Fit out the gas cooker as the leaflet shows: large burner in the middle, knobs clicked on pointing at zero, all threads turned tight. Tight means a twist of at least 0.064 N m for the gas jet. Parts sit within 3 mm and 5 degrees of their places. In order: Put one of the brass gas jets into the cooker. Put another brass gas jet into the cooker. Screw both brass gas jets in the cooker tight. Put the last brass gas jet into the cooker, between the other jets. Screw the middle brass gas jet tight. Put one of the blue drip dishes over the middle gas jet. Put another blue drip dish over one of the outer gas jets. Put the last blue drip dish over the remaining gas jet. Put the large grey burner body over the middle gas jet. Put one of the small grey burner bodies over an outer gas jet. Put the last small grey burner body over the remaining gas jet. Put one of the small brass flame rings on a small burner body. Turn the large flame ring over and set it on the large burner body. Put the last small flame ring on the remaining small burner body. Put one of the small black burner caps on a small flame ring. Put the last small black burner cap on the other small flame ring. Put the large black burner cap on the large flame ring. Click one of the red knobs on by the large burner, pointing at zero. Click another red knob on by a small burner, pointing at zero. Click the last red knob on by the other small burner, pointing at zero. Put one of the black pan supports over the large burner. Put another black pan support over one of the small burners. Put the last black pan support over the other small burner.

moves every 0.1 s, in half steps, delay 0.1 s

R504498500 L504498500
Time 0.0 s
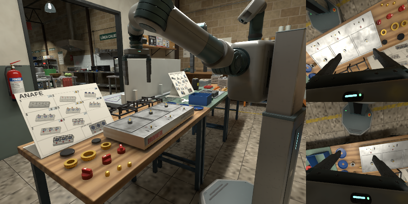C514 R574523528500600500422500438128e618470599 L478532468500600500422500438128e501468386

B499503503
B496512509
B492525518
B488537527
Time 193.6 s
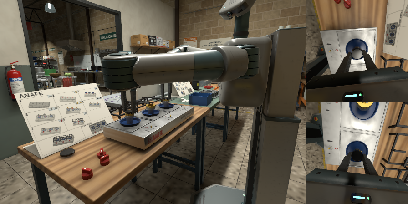C514 R520568532500600500418500558044e564484602 L466568453500600500413500549044e476511370

hold
hold
hold
L502498500
hold
hold
R502500500500500500520 L502498500500500500520
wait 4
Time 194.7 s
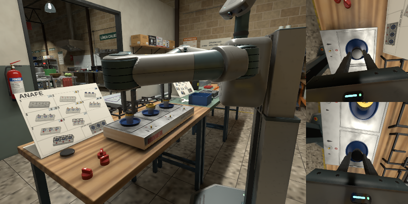C514 R519568532500600500418500558044e564484602 L466568453500600500413500549062e476511370

hold
R502498498
hold
R500484500 L500486498
R494462504 L496462494500496502500
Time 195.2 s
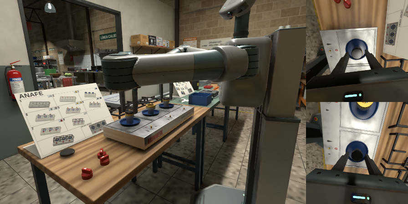C514 R519568532500600500418500558064e564484602 L466568453500600500413501549064e476511370

R472446520500500500493e510472499 L474448478500488502503
R441446541500498502500e508478497 L442454454500472500500
R411466561500498500489e498494496 L410482433500460500500
R390494575500496500500e483516493 L393518420500452500500
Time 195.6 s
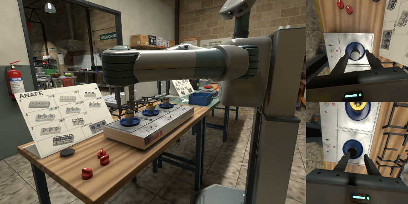C514 R511559538500600500418500557051e566480602 L457560447500600500407500536067e477508366

R378518584500496500493e473526490 L387544415500450500505
R376530586 L385560411500448500500
R376534586502496502493 L385564411500448502503
R376534586 L385564411500448502500
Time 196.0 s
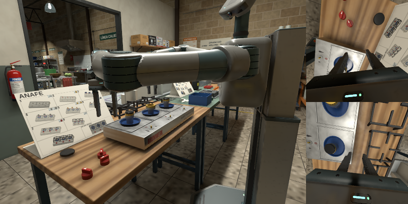C514 R490563553501600499417501555037e560485600 L436569433501600500400501506075e479512360

R378534584502496504494 L387564413498448504503
R384534581502496504500 L385566411498448502500e495522516
R405540568 L387564415498450504500e488518529
R437546545 L391562418498452504500
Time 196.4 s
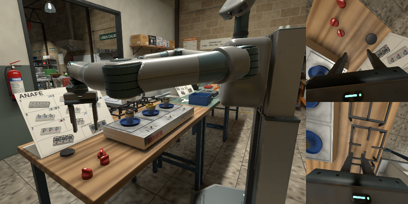C514 R472569566501600499416501554031e553490596 L418580420502600500402502479078e479515360

R470542522 L415562434498460504500
R489524509 L444560456498474504500
L472546478498486504503
R502500500 L489526491
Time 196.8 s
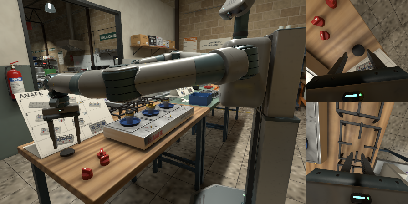C514 R465575571500600500415500553031e548496592 L403592409501600500410501457081e477520367

L498508498500498502500
L500500502
hold
hold
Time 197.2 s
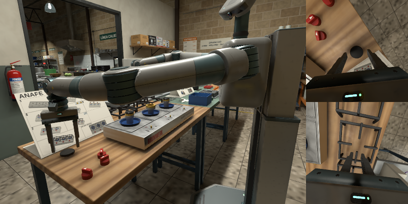C514 R465575571500600500415499553031e548496592 L402593409500600500410500456081e477521367

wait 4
R502498502 L504496502
hold
hold
hold
L502508502
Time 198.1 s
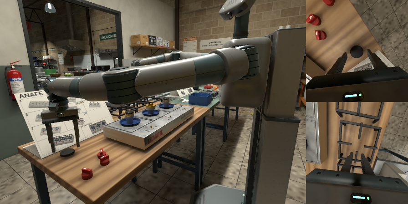C514 R465575571500600500415499553031e548496592 L402593409500600500410500456081e477521367

L504518502
L504526502
L504526502
L504518502
